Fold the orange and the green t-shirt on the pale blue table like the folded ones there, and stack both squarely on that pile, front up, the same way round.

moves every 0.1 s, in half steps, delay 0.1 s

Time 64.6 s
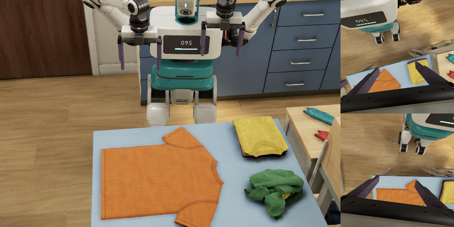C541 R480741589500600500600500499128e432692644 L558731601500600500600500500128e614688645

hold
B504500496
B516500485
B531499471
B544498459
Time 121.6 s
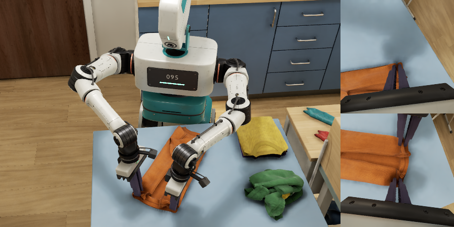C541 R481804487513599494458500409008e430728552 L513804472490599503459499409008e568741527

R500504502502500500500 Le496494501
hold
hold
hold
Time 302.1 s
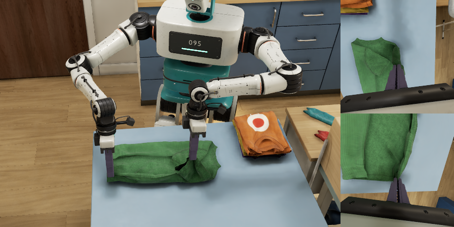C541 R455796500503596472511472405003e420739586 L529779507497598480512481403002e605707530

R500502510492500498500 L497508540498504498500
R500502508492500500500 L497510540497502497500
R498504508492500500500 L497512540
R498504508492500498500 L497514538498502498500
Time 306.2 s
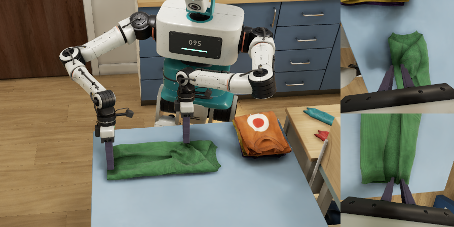C541 R453802515504594467511466406022e411740602 L525798548503596471502471404024e584712529

R497488522510494502500 L495486503504506501500
R496482519511488505507 L492480498508512502506
R494472517511486505500 L488474497510516502500
R492464519511486505503 L482468496510516502508
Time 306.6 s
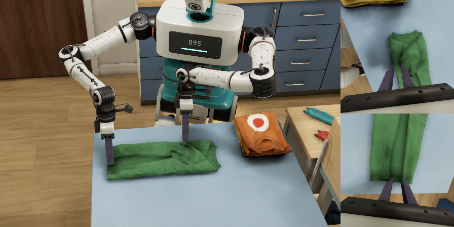C541 R453799520503596473516473405029e410738602 L524795549501596474498474404024e586711529

R489456520513486505500 L479462493510516502500
R490456518513486505500 L479464491510514500500
R496472509 L487478493506508499500
L495492497502502500500
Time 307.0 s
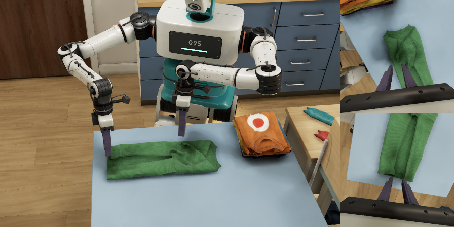C541 R451790524502598482527482405032e410734600 L520787548497598481487481403032e589708529

hold
R500500500
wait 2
R500500500500498500500 B500500504
B500500516
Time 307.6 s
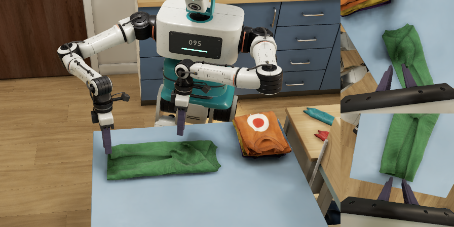C541 R451789525502598483528483406032e410734600 L519786548497598482486482403032e589708529

B501500533
R502500498 L502500498 B502500548
B503500559
R502500498 L502500500 B503500564
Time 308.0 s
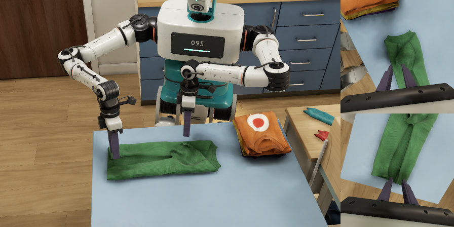C541 R461789516504598483537483409032e414734588 L527786546499598482495482402032e598708534

B503500564
B503500559
L500500500 B502500550
B501500536
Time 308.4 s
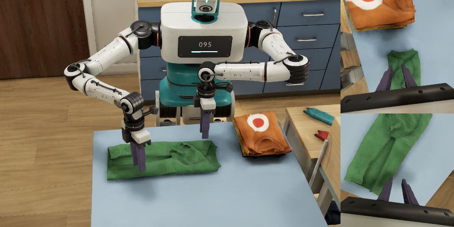C541 R484789502507598484554483418032e425734562 L544786543502598482514482403032e616708545

R498500502 B501500520
hold
R496502499 L496500499
L498500500
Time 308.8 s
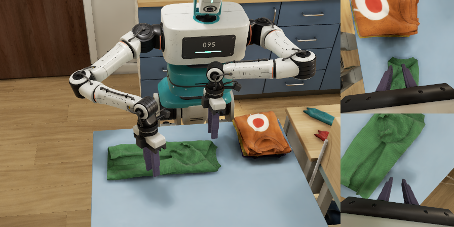C541 R494789498508598485560483422032e430734554 L550786543503598482521482404032e622708551

hold
hold
hold
hold
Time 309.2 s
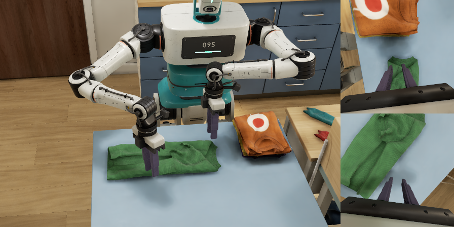C541 R493789498508598485560483422032e429734554 L550786543503598482521482404032e622708550

R488500524502490502496 L492500488502516498496
R479500548503480503493 L483500474505532497492
R475502554503476503500 L480502471507538497500
R476504552505474505496 L482502471506538499490
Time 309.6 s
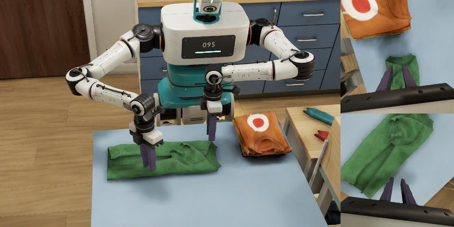C541 R490789504508599486567485428025e426733557 L548786540502599484505484401024e621708550

R478504550505474505500 L484504472504536499500
R479504548505476505496 L483504474505536497496
R480504545505476505500 L483504476505538497500
R482506541505476505497 L485506476504538499496
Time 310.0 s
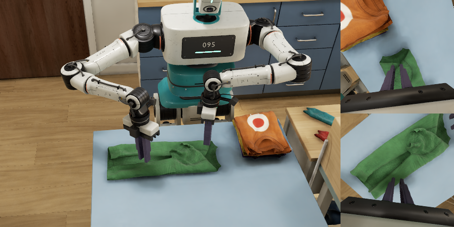C541 R485790515506599491580489442017e420732564 L544787534500599489477489403017e619710549

R483506539505476505500 L487506476504536499500
R483506539505476503496 L487506476505536497497
R483508537505476503500 L486508478505538497500
R486508534503476505500 L488508481504538499500e484506496
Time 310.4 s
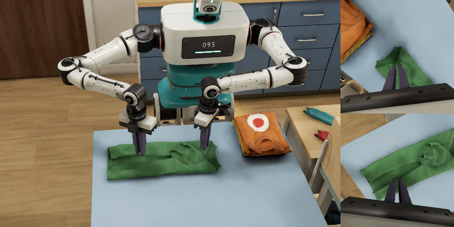C541 R481791524505600495590494457010e417731569 L541788529499600493451494413010e615713548

R487508530503476505500 L489508483504538499500e484500498
R489508528505476505496e491496510 L489508483505538497496
R490508524505476505500 L489508483507536497500
R491508521503476503495 L489508483504534499495
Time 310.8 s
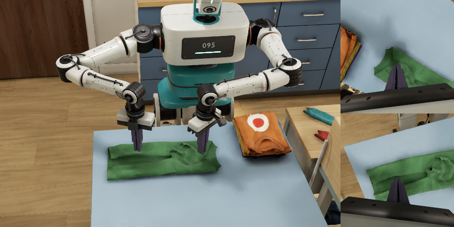C541 R478793531501600498597498475002e414730572 L539790525500600498428498431003e611714548

R491514522503482503500 L492514488502528498500
R492512519502488500500 L492514488500520500500
R494516517500492500500 L492518488500516500500
R494518515500492500500 L494522488500514500500
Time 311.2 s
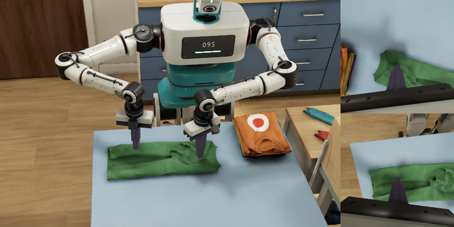C541 R477796535500600500599500487000e413729575 L537793522500600500416500446000e607716547

R495520513500492500500 L494524490500514500500
R498520510500492500500 L494522490498514500500
R499512506500494500500 L497514495
L500506498500502502500
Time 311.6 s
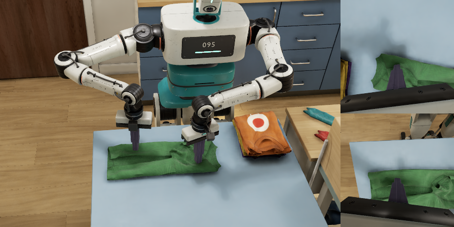C541 R476800538500600500600500493000e412729577 L536798520501600500411500455000e605719547

hold
R500500500 L500500500500500500500
hold
hold
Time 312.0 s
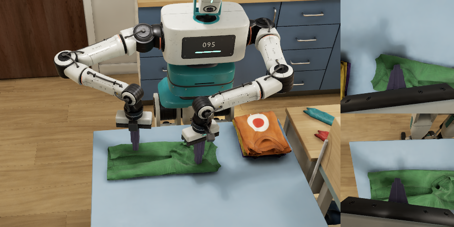C541 R476800538500600500600500494000e412729577 L536798520500600500410500456000e605720547

R500506500 L500506500
R500512500 L500514500
R500516500 L500516500
R500516500 L500516500
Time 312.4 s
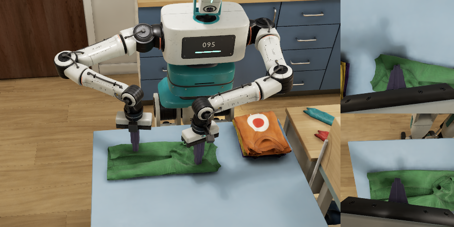C541 R476802538500600500600500494000e412729577 L536800520500600500410500456000e605720547

R500514500 L500516500
R500512500 L500516500
R500508500 L500510500
hold
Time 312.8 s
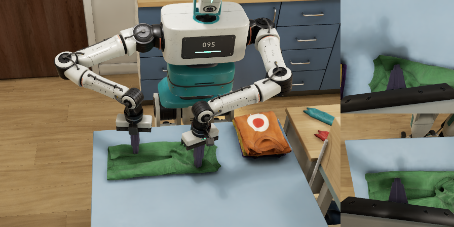C541 R476804538500600500600500494000e412730577 L536804520500600500410500456000e604722547

hold
R500502500 L500502500
R500504498
R499504496500496500500 L501502504500496500500
R498502491500492500500 L503502507500492500500
R497502485500490500500 L502502509500490500500
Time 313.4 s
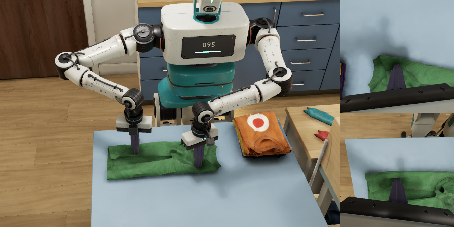C541 R476805537500600500600500496000e412730577 L536804520500600500411500454000e604723547

R498502483500488500500 L504500509500488500500
R498502483500488500500 L504500511500488500500
R498502483500486500500 L503500513500488500500
R498502483500486502500 L505500513500486500500
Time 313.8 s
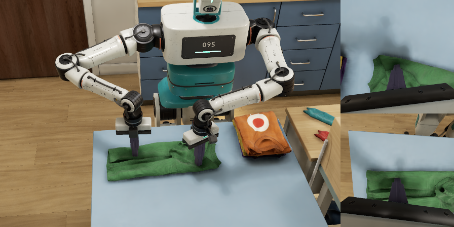C541 R475805534500600500600500505000e413731576 L536804523500600499416500446000e606723547

R498502481500486502500 L505500513500484500500
R501502480498484500500 L505502515502484500500
R503502478498482500500 L505502515502484500500
R503502476500482500500 L506500518500484498500
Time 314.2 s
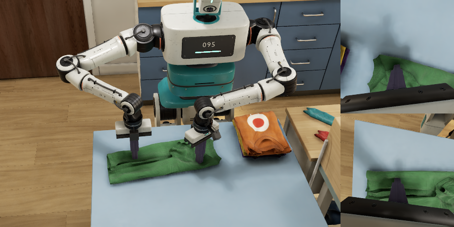C541 R475805530500600500599500516000e414732574 L538804526500600500423499436000e608723547

R505502477500482500500 L507500516500484498500
R507502477500482500500 L507502516500482500500
R507502477500482500500 L506502518500480500500e512492501
R510502476498482500500e512504482 L506500518500480500500
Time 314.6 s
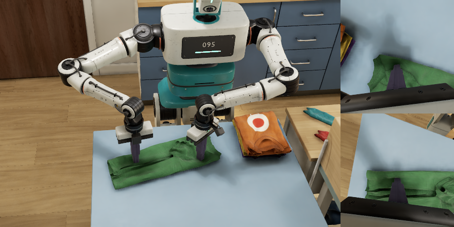C541 R477805525500600500596500529000e416733570 L539804530500600499432499427000e610723548

R512502474498480500500e512500482 L508500520502482500500
R516504475500480500500e518500475 L508502520502482500500
R516502477500482500500 L506502518500482500500
R509502486500488500500 L504500511500488498500
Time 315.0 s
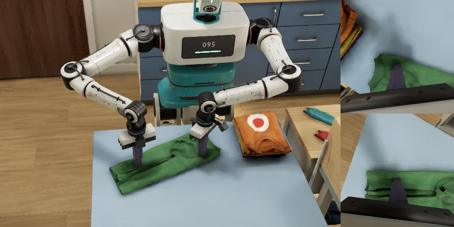C541 R479805520500600500590500543000e419734566 L540804534500600500444499417000e613721548

hold
hold
R500502498
hold
R500502500
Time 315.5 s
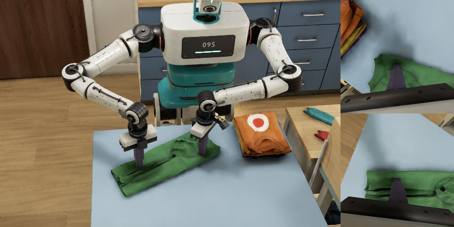C541 R480805519500600500589500546000e421734564 L541804535500600500447500415000e613721548

hold
R500496500
R500480500
R498466500
R498464498
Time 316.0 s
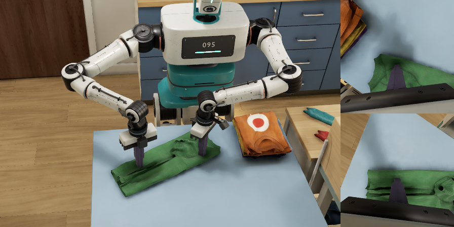C541 R480802519500600500589500546000e420734564 L541804535500600500447500416000e613721548

R501474494
R507488487
R512494474
R518496459
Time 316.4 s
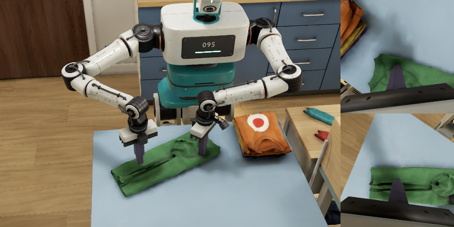C541 R481797517500600500589500546000e421732563 L541804535500600500446500416000e613721548

R522498448
R526500442
R525498446
R518498459
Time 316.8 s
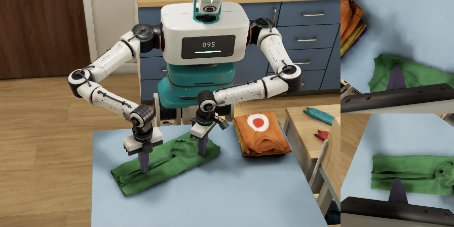C541 R486797505500600501589500546000e428734555 L541804535500600500446500416000e613721548

R513502472
R507506485
R501512494
R500520498
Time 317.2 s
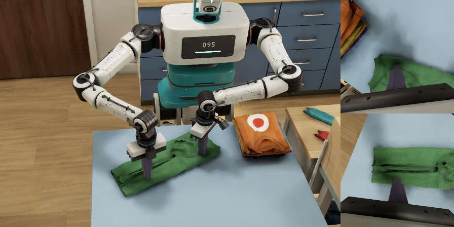C541 R489797500500600501589500546000e433735551 L541804535500600500446500416000e613721548

R500528498
R500534498
R503530497
R509516488
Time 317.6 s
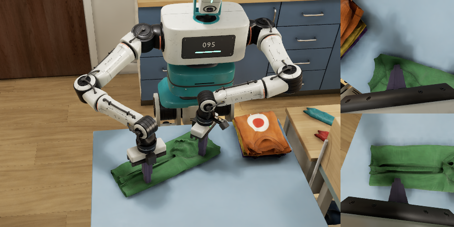C541 R489804500500600501589500546000e434737551 L541804535500600500446500416000e613721548

R515506481
R517504479
R521504478500496500500 L502502502500498500500
R529504482498488500500 L504500509500490500500
